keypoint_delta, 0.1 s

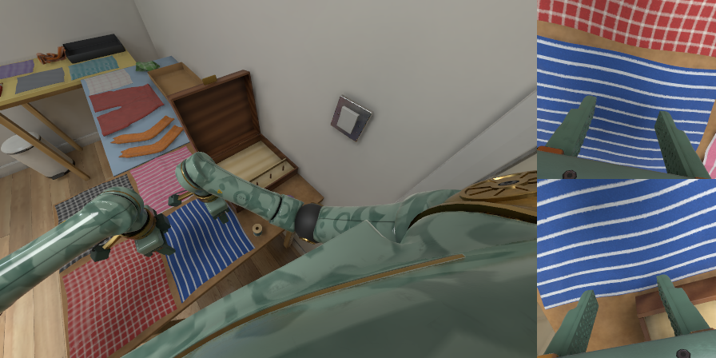R -156 533 243, 0 100 0, -57 0 82, 60. L -294 528 150, 0 100 1, -56 -1 83, 60. Base. Camera 618, 0 82 57, 100 0 0

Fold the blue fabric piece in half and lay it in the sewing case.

R500503499 L500502499 B500500500
